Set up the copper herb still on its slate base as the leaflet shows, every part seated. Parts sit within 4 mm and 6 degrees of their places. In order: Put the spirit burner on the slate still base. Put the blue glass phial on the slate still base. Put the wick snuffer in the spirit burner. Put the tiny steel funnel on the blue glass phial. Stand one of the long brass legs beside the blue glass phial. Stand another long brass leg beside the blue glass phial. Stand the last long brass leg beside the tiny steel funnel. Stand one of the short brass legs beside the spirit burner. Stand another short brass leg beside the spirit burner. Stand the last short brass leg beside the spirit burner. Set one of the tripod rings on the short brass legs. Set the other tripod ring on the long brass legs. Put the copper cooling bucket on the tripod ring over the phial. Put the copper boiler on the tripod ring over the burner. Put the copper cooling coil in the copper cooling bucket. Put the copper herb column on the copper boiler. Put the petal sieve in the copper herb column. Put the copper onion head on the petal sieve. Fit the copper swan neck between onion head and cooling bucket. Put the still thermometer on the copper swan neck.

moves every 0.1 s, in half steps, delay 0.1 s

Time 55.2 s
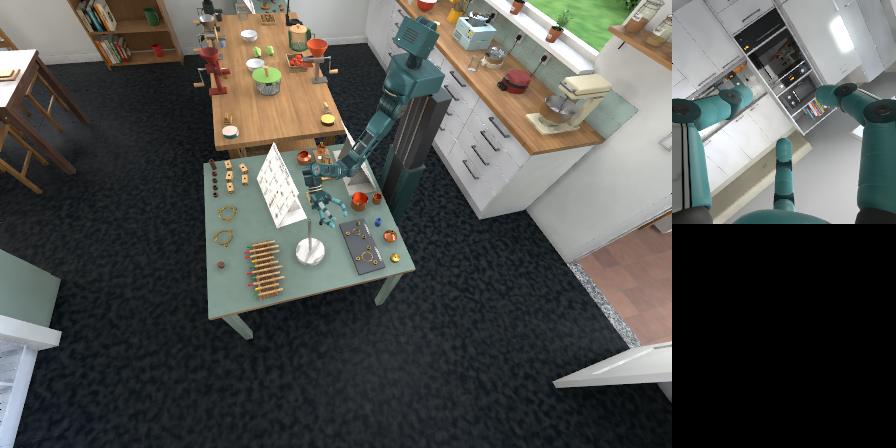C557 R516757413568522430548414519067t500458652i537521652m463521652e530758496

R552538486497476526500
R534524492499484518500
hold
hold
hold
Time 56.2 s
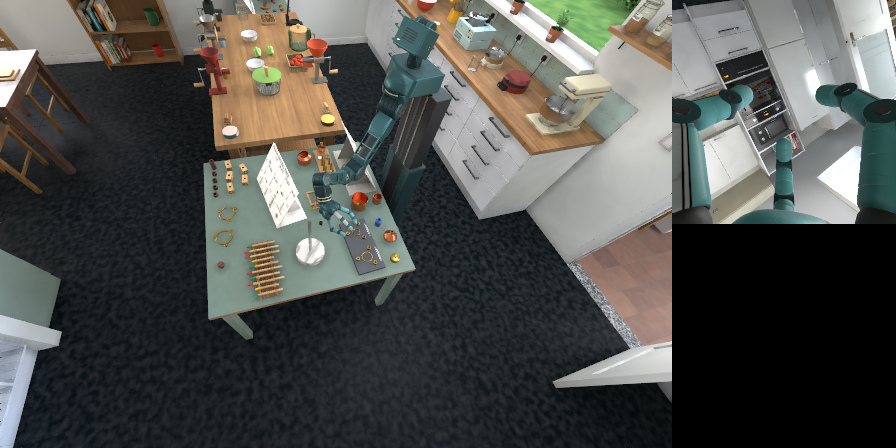C557 R529766411574537444561427532067t500458652i537521652m463521652e537760493

R561544493496472528500
R561544498495474529500
R560546499495474529500
R559546501496472528500
R558548503496472528500
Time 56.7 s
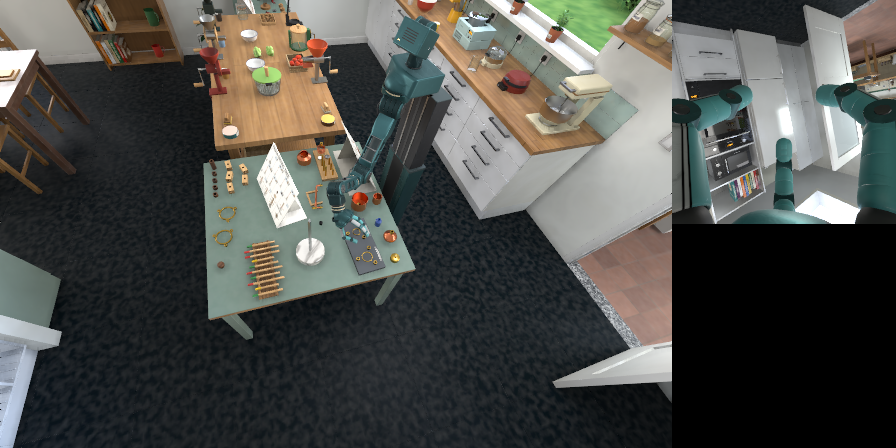C557 R545779410574554461566445551068t500458652i537521652m463521652e547764493

R557550505495472529500
R555550508495474529500
R554550510496474528500
R554550510496474528500
R554552510496472528500
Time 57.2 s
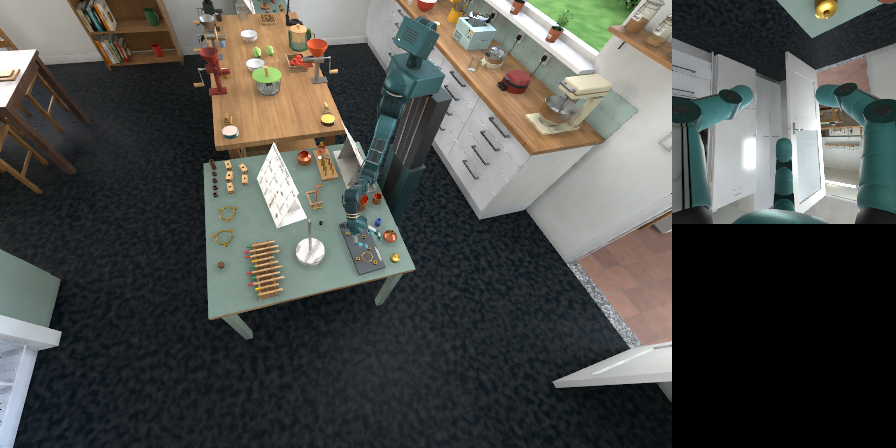C557 R559792412566571476563464568068t500458652i537521652m463521652e557768495

R554550510496472528500
R554550510498472529500
R554550510496472528500
R553550512496472528500
R553552512496474528500
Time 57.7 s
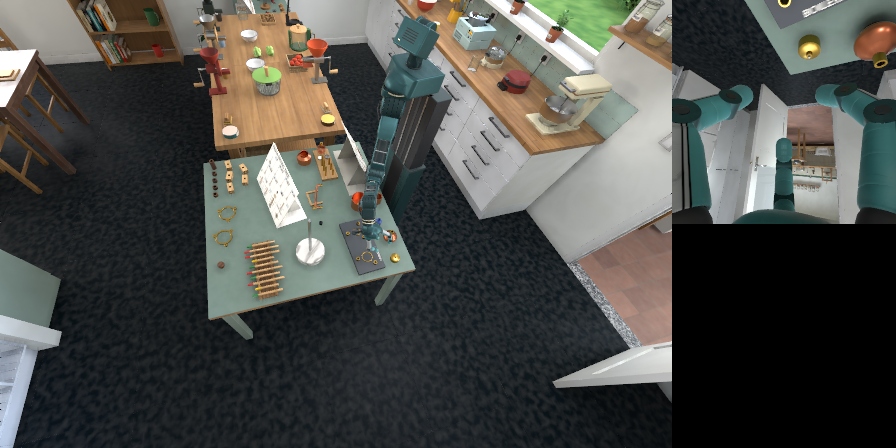C557 R572805415551585489551481584068t500458652i537521652m463521652e566772499

R553552512495474529500
R551554511498472529500
R551556511498472529500
R555562508498474529500
R557570509498474529500
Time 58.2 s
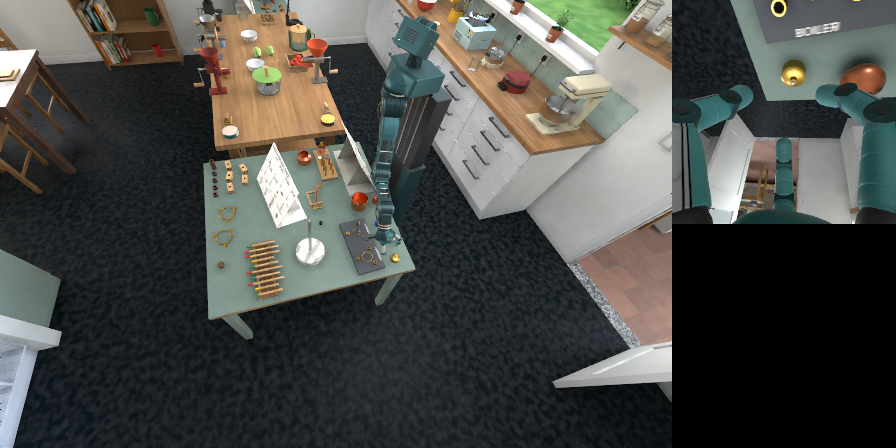C557 R585820418529596497532494594068t500458652i537521652m463521652e574773502

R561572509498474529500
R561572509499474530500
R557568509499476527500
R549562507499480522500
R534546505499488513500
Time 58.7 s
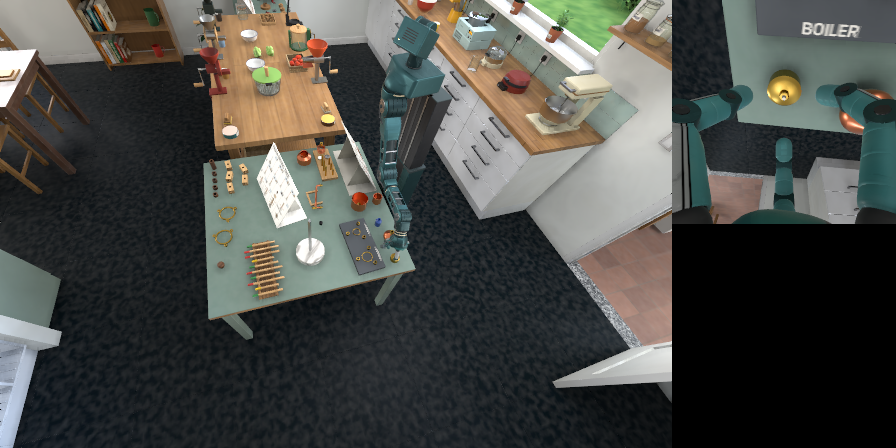C557 R599838421505600500511499599068t500458652i537521652m463521652e582772501

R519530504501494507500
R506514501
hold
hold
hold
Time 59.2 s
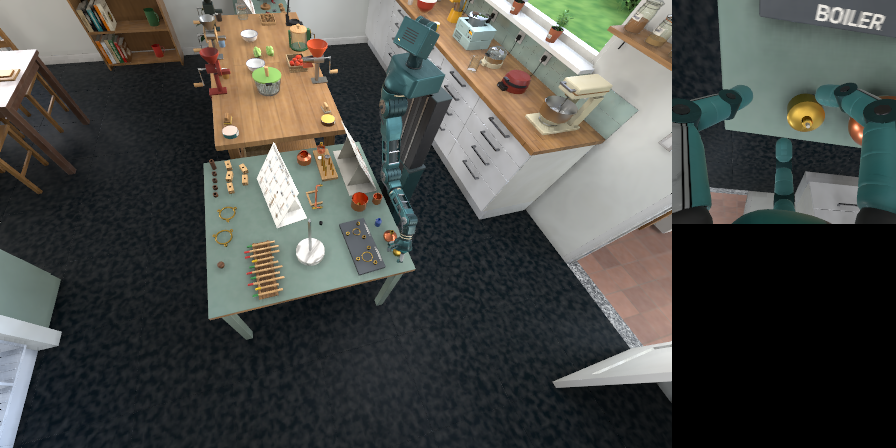C557 R603843421500600500507500600068t500458652i537521652m463521652e584771500

hold
R503498511500494500500
R508496523500488500500
R516492541500480500500
R522492554498474499500
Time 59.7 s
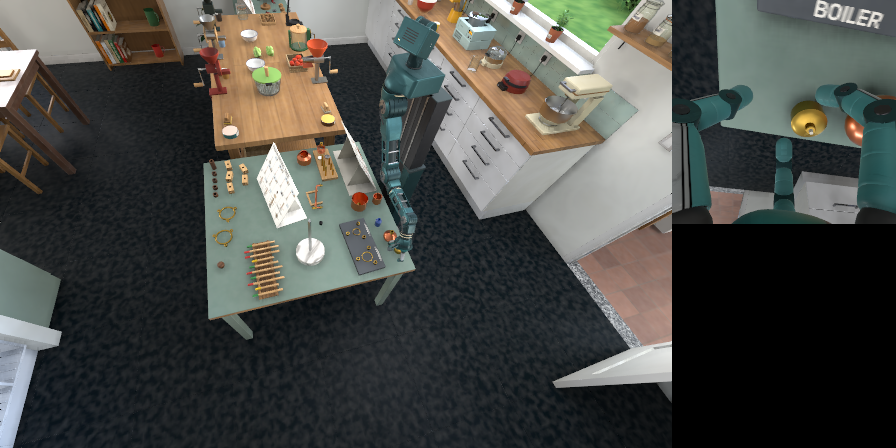C557 R604843424500600500501500600068t500458652i537521652m463521652e583773504

R525496558498472499500
R522500551500474500500
R515506534500482500500
R508510518500490500500
hold
